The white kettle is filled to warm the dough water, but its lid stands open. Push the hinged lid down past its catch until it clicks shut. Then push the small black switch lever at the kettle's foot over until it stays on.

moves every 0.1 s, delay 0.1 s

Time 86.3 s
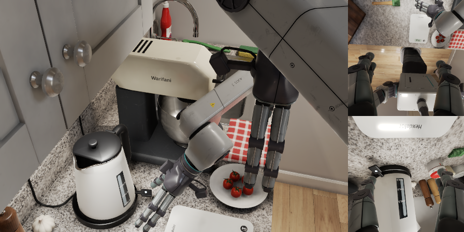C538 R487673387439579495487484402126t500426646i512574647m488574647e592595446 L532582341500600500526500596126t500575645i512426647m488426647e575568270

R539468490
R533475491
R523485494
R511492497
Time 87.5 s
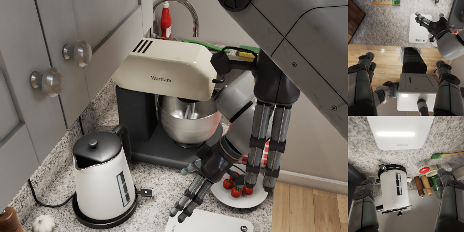C538 R505657382439579495487484402126t500424646i512574647m488574647e604583449 L532582341500600500527500596126t500575645i512426647m488426647e575568270

hold
hold
hold
hold
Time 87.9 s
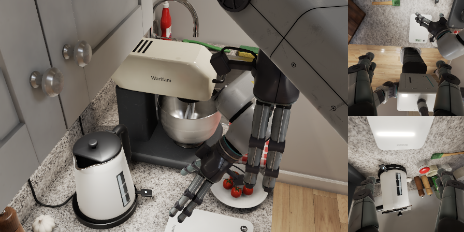C538 R505657382439579495487484402126t500424646i512574647m488574647e604583449 L532582341500600500527500596126t500575645i512426647m488426647e575568270

hold
hold
hold
hold
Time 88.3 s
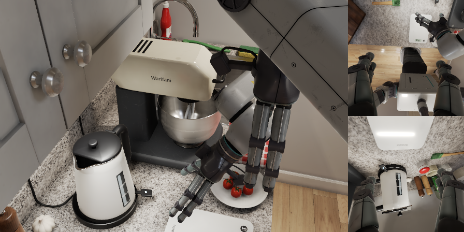C538 R505657382439579495487484402126t500424646i512574647m488574647e604583449 L532582341500600500527500596126t500575645i512426647m488426647e575568270

done
